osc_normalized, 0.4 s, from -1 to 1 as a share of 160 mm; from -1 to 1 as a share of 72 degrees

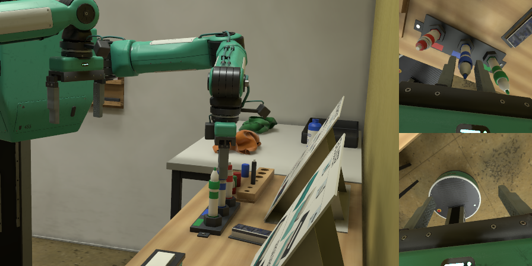R 459 -202 255, 0 0 -100, 0 -100 0, 110. L 652 72 117, 0 1 -100, 59 -81 -1, 33. Base. Camera 1360 -1026 453, -57 80 -19, 81 58 4

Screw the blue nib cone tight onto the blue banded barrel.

[0.000, 0.000, 0.000, 0.000, 0.000, 0.000, -1.00, -0.002, 0.000, -0.001, -0.003, -0.001, 0.454, 0.40, 0.000, 0.000, 0.000]
